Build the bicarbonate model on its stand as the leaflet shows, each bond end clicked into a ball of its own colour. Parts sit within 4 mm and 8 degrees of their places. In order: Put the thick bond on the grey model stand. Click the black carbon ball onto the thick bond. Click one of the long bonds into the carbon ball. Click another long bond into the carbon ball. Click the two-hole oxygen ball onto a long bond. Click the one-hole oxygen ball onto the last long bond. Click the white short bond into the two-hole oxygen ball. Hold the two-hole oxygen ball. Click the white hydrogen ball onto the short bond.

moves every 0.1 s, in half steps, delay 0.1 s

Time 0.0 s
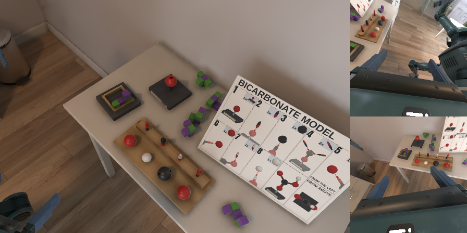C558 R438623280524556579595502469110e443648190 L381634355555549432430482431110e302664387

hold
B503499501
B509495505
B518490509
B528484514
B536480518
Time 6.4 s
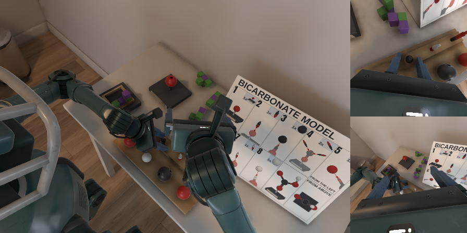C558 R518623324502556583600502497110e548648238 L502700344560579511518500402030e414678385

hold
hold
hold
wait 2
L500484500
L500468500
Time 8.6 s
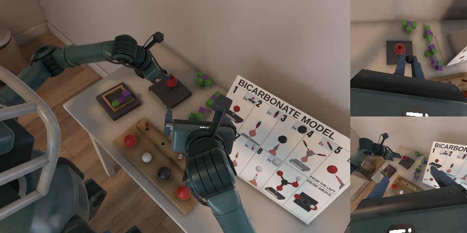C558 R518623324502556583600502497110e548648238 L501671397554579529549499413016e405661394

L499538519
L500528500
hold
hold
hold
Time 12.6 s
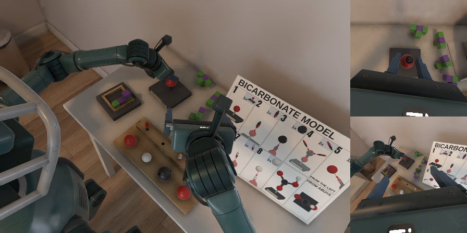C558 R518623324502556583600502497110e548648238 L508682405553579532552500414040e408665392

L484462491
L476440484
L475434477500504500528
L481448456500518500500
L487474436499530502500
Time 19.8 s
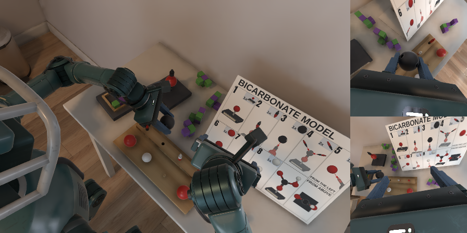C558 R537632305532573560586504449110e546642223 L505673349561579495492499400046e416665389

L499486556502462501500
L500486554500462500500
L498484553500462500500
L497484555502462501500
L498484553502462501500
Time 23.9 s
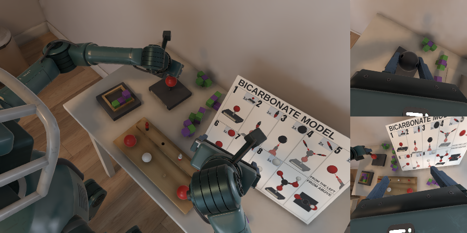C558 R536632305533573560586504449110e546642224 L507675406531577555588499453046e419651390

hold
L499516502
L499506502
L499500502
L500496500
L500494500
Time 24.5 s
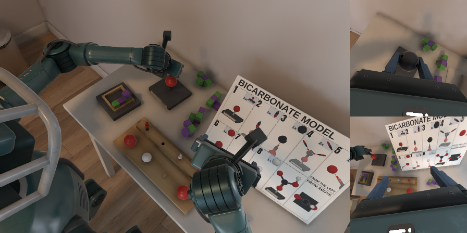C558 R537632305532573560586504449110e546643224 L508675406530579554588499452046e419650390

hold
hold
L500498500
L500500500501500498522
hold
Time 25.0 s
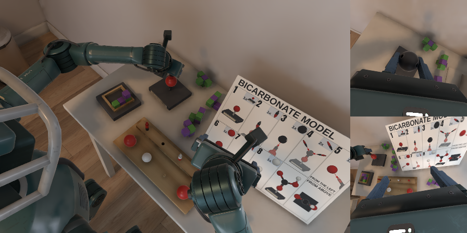C558 R536632305532573560586504449110e546642224 L508675406530579554588499452051e419650390

hold
hold
hold
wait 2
R494520504497508503460 L496484494
R487544510494516504460e502496501 L493466486
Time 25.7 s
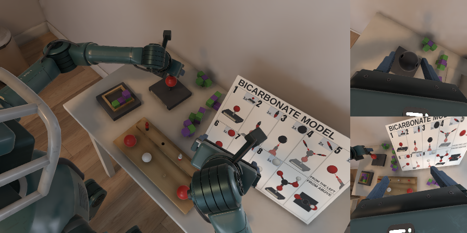C558 R536632305533573559585504448110e546643224 L507675406530579554588499452068e419650390

R483570515491522507460e501496507 L489448480
R478586517488528508460e503492519 L486442477
R475596520488532508460e505494535 L489446478
R473596519488532508460e508496540 L492456484
R473600519487532510464e507494546 L495474491
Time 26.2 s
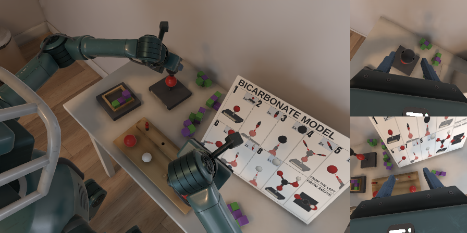C558 R531654310541581543570503428066e547641231 L504661401530578554588499452068e419643390

R475602518487532510500e503498555
R484600519490526509500
R493596517493518506500
R502578512497510503500
R506554507
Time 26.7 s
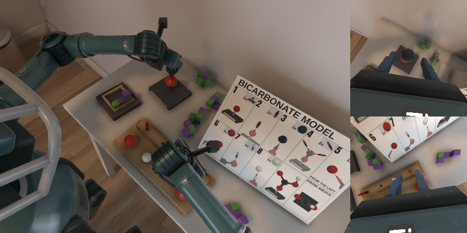C558 R527681314543587525551500414034e548647242 L504659400530578554588499452068e420643390

R505528504
hold
R500500500
hold
R502502501
R504516502
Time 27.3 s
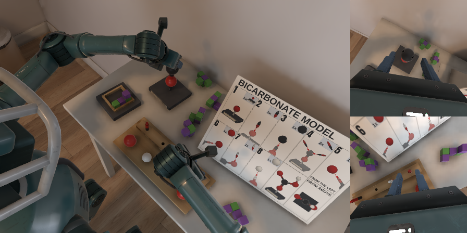C558 R527686315543587525551500414034e548649241 L504659400530578554588499452068e420643390

R507532503
R511544505
R510552506
R509544506
R507532505
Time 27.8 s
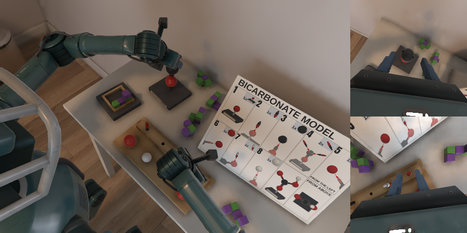C558 R530696316543587525551500414034e547654240 L504659400530578554588499452068e420643390

R507524503
R506520502e500500496
R502512501
hold
hold
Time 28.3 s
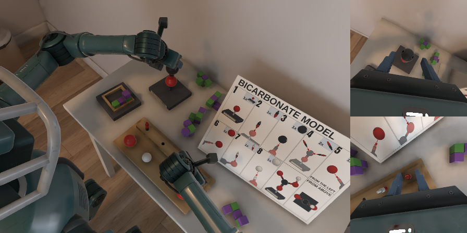C558 R531701317543587525551500414034e547655239 L504659400530578554588499452068e419642390

R500500500500500500466
hold
hold
hold
hold
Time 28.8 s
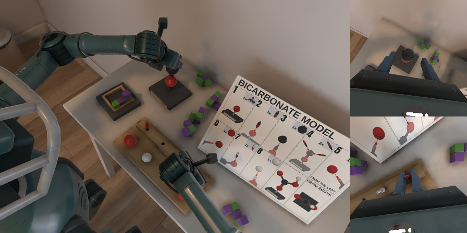C558 R531701317543587525551500414012e547655239 L504659400530578554588499452068e419642390

hold
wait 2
R500486500 L492506484500506500466
R500472500 L482512465500512500500
R500460500 L469518444499518502500
R500452500 L463524427499524502500
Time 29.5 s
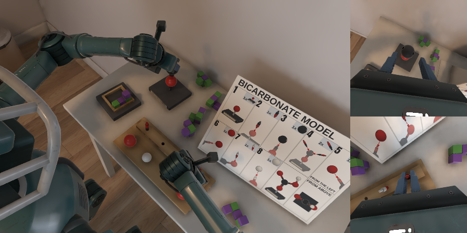C558 R531698317543587525551500414011e547653239 L501661395534578552585499447050e416645392

R500438500 L458528418500528500500
R500430500 L456530417500528500500
R500442500 L457528415499528502500
R500458500 L456530413499528502500
R500478500 L455530415497528501500
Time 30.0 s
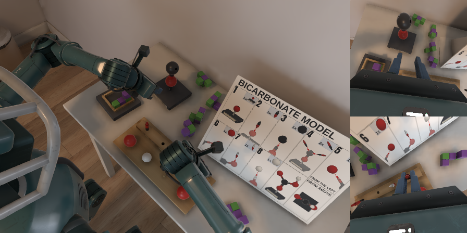C558 R531682317543587525551500414011e548646241 L490668373545578543569500427034e409650394

L456536417497528501500
L470550431499524502500
L484564450499520502500
L499560476
L508546497500504500500
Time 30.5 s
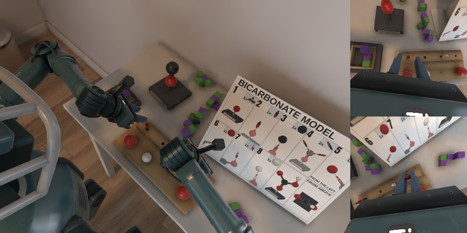C558 R531680317543587525551500414011e548646241 L482681355553579532551500414034e406658394

L507526503
hold
hold
hold
L505516504
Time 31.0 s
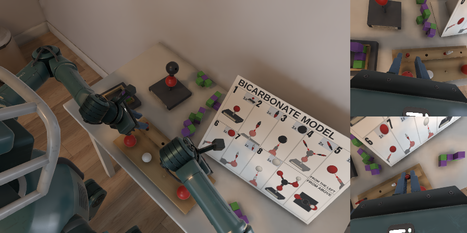C558 R531680317543587525551500414011e548646241 L483686356553579532551500414034e406660394

L510532508
L513544510
L514546508
L511538505
L509528504
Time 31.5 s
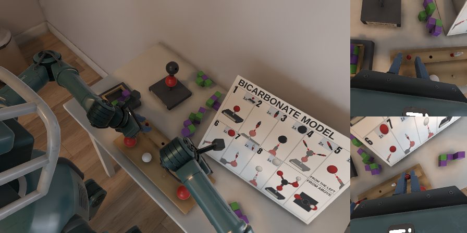C558 R531680317543587525551500414011e548646241 L486696358553579532551500414034e404666393

L507524503
L505520504
hold
hold
L501500498
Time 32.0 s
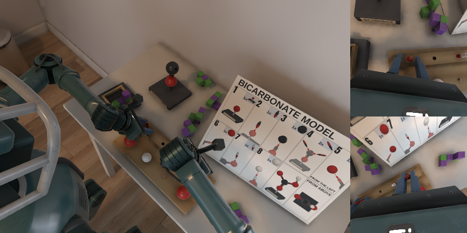C558 R531680317543587525551500414011e548646241 L487700359553579532551500414034e404668392

L500500500500500500466
L500500500
hold
hold
hold
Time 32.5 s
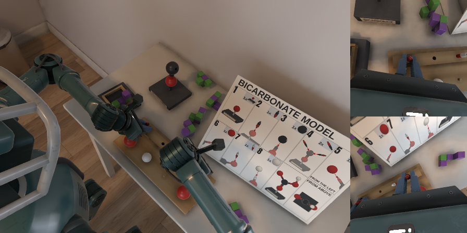C558 R531680317543587525551500414011e548646241 L487700359553579532551500414011e404668392

hold
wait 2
R496494516504502506500 L500484500e502484505
R492488536510506513500 L502464501
R486482555514508519500 L502444501
R482478570518510525500 L501428503498498499500
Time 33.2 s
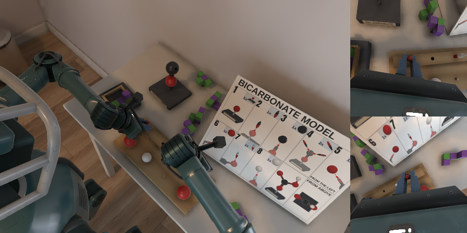C558 R530678322538588528548507413011e548646246 L488695359553579532551500414011e406663393

R481474579519514527500e496496546 L502420516490492498500e508478501
R481472579518514529500 L502422531483486495500e487464510
R481472579519514527500 L502440544477482493500
R481472579521514528500 L504456549473480491500
R481472579521512528500 L505472552473480493500
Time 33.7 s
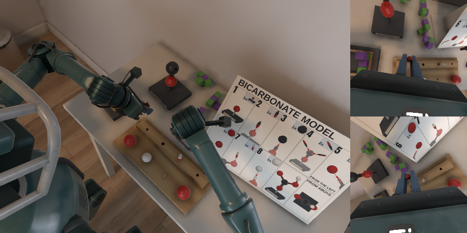C558 R525671343520590540531532411011e546646259 L488676366553581526560486421011e402656395

R481472579519514527500 L505476552473478493500
R481470579519514527500 L506478550473478491500
R480470580519514527500 L505478552473478491500
R483470579519516527500 L505478552473478491500
R483470579519516527500 L505476552473478491500
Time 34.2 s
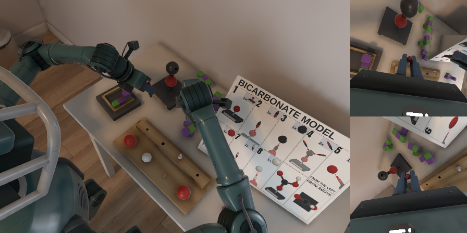C558 R519664365503585553508553416011e541647272 L489669379555582515572463441011e395657396

R483470579519514527500 L506476550473478491500
R480472580519514527500 L506476550471478492500
R479482582519516527500 L505476552471478492500
R478494580518514525500 L505476552473478491500
R478514558511508515500 L506476550473478491500
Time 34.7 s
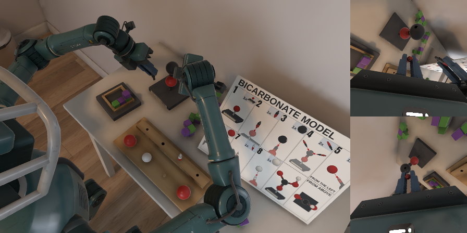C558 R514658387491574567482565426011e534650285 L491663393559581505578445469011e393657396

R482530534504504506500 L506476550473478493500
R490524513 L507476551473478493500
L508478549473478491500
L510486545473478491500
R501502498 L512496539475480492500
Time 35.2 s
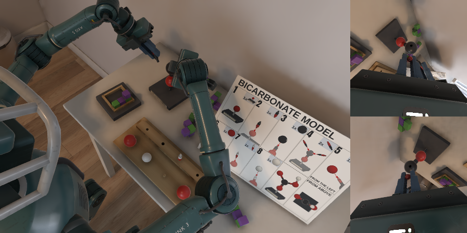C558 R511662393490571570477567429011e532652287 L492657407565576497576435501011e395656396

L515518515484488496500
L515532495494494498500
L510524491
L503510497
hold
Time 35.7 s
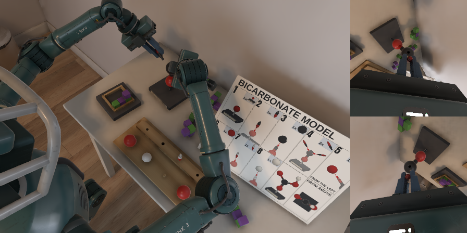C558 R511662393490571570477567429011e532652287 L496661409568574495573433513011e396659396

hold
R513512505 L508510512
R523526512 L515522521498500499500
R523530514 L519526523
R517526511501502498500 L517522516
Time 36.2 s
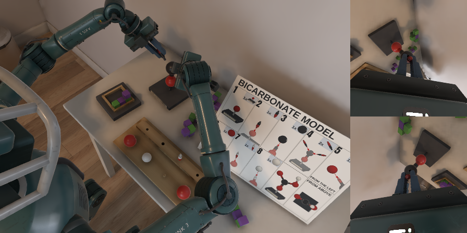C558 R515666395490571570477566429011e532654287 L498665413568573494573433514011e398660395

R507514509 L510512506
R500508506 L507506499
R493504506 L504504495
R493504506 L505504493
R493506506 L506504491
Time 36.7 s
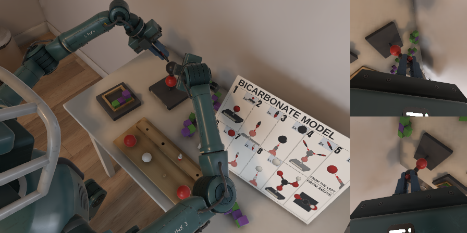C558 R515669397491571570477567429011e531655288 L500667413568573494573433514011e399661395

R495506507 L508506490
R494508509 L508508490
R492508510 L508508490
R492508510 L509510489
R491508511 L510510487
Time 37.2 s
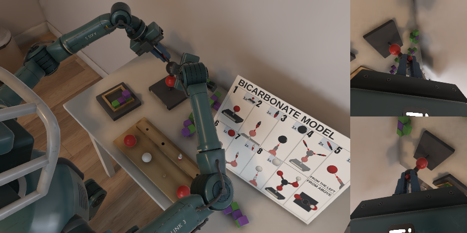C558 R514670398492571570477567429011e530655290 L502668411568573495573433514011e400661395

R488510513 L512512486
R488510513 L513512484
R489510511
hold
L509510489
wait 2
R494504504 L506506491
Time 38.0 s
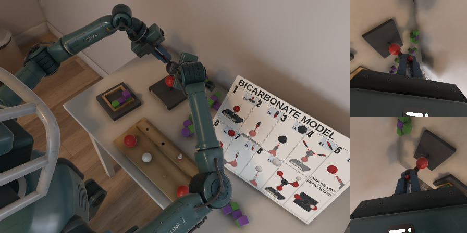C558 R513671399492571570477567429011e529655290 L502668410568573496573433514011e400662395

R497502501 L502504496
R501498498 L500502500
R504496495 L497500503
hold
hold
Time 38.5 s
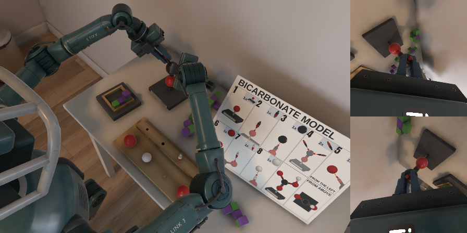C558 R513671399491571570477567429011e529656290 L502668410568573494573433514011e400662395

R503498497 L499500502
R503498499500500500524 L500502500500500500524
R502498501
R500500500
hold
hold
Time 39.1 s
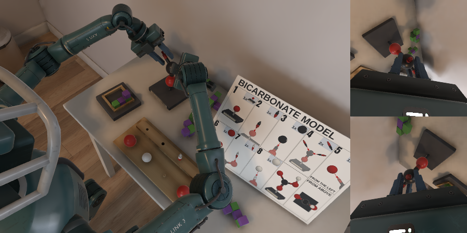C558 R513670399491571570477567429035e529656290 L502668410568573494573433514035e400662395

hold
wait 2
R506486485 L489488506
R512472470 L476474512
R515456452498498499500 L463460515
R513454441496494498529 L456454519
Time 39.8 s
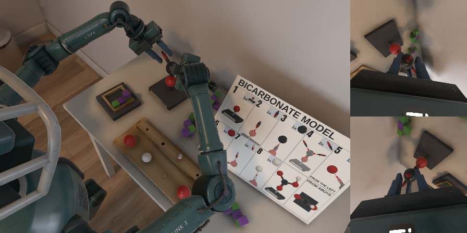C558 R515667394491571570477567429035e533654286 L499665412568573494573433514035e397660395

R499468444493482495500 L458458518
R480490453489472491500 L468468515
R469506464485468489500 L484484508
R465512470485466489500 L494494504
R465516475487466490500
